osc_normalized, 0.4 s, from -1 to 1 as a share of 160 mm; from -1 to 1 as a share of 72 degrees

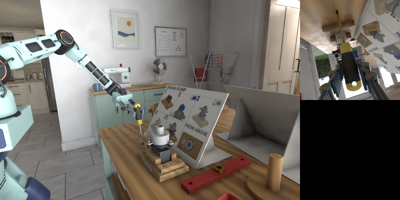R 534 84 161, 21 -92 -32, 98 22 1, 33. Base. Camera 287 -657 374, 39 90 -20, 91 -40 -4

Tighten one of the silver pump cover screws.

[0.002, -0.007, 0.007, 0.230, 0.050, -0.002, 0.56, 0.000, 0.000, 0.000]
